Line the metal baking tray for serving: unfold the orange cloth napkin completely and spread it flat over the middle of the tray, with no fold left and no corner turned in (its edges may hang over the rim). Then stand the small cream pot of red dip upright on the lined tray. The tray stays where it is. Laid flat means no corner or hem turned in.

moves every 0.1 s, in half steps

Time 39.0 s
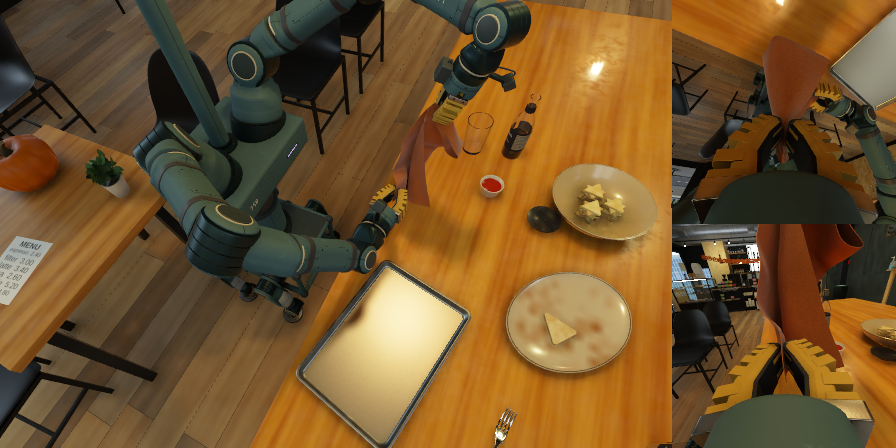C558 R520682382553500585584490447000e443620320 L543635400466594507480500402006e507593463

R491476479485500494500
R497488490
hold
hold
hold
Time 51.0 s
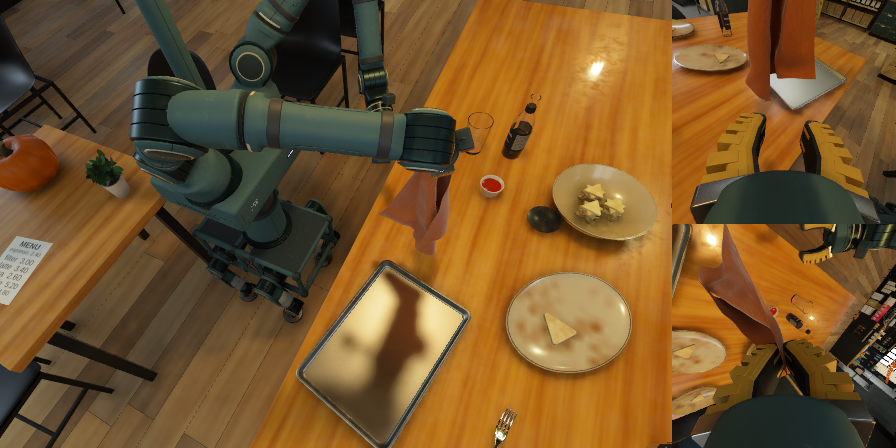C558 R535624360531577556481447583000e436579344 L517677414514544411401500485040e495581493

hold
hold
L498502501501502502500
L493504498502502503500
L488508494503504508500
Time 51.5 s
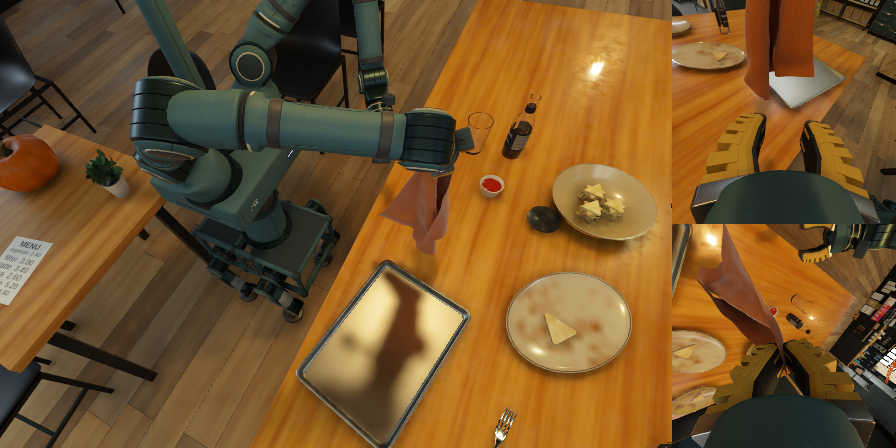C558 R535624360531577556481447583000e436579344 L516678414512545412401499486040e495581493

L480512491507504512500
L474518490512506516500
L466524489518506519500
L463528489522506521500
L458530490526506523500
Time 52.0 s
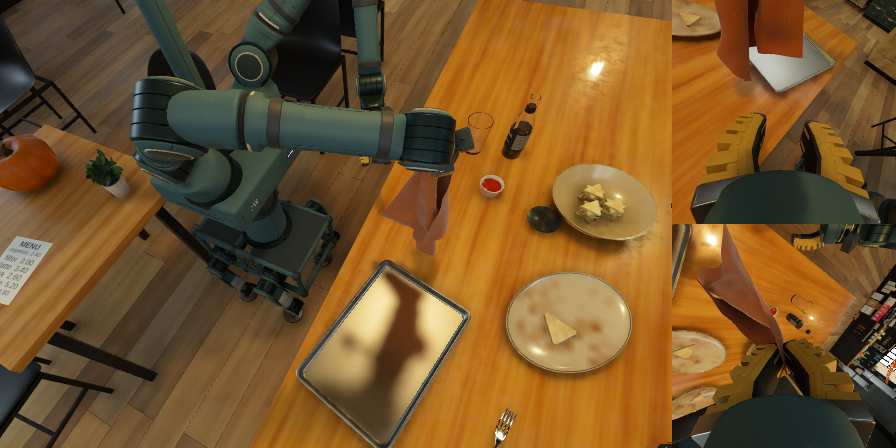C558 R535624360531577556481447583000e436579344 L509684411500558418402485489040e496581490

L458532492529506523500e505500481
L461534495533502519500e507502479
L465534497535498515500e506500475
L466534499538496513500e505498468
L476532501539492507500e504500466
